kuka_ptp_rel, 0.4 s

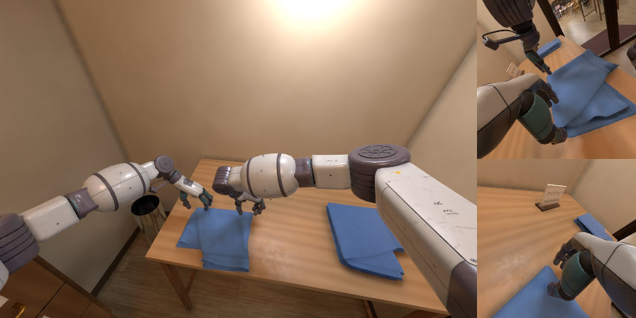R joints 97 19 -108 89 64 -98 152, 691 -42 69, -1 7 -100, 23 -97 -7, 45, tips 22 25 153, 30 91 154, 6 91 154. L joints 75 44 -72 77 109 -65 -76, 717 197 68, 0 -7 -100, 8 99 -7, 65, tips 21 -16 153, 30 -101 155, 6 -101 155. Torso joints 522. Base. Head 0 36. Camera 172 0 732, 81 0 -58, 0 -100 0

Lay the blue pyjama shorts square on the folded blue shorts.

R: PTP_REL {A1 -1.64, A2 -0.70, A3 0.18, A4 -2.25, A5 -0.02, A6 0.29, A7 0.54}
R: GRIP(45.1)
L: PTP_REL {A1 -0.94, A2 -0.53, A3 0.17, A4 -1.14, A5 -0.19, A6 0.35, A7 -1.13}
L: GRIP(65.7)
